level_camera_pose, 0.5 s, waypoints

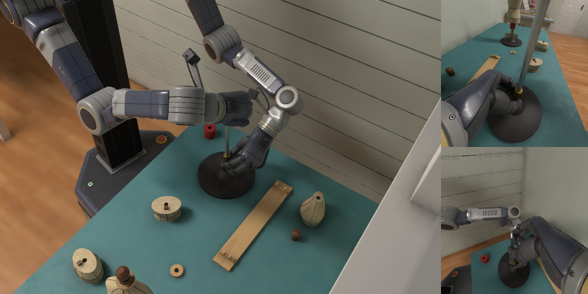R 23 719 725, -13 81 57, 98 0 21, 12, tips 15 34 124, 23 60 125, 6 61 125, -10 41 66, -21 39 59. L 26 930 727, -67 74 8, 12 0 99, 10, tips 17 -33 124, 24 -57 125, 6 -59 124, -10 -42 56, -22 -42 51. Base. Camera 989, 1 77 64, 100 -1 0
R506680431487581557598500521012t500500500i500500500m500500500r500500500l500500500 L507732432433574508512500599010t500500500i500500500m500500500r500500500l500500500 B500500500

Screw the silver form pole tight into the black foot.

R506680431486581557597500523007t500503500i500495500m500496500 L507732431434574511517500598000t498488497i499505498m500503499
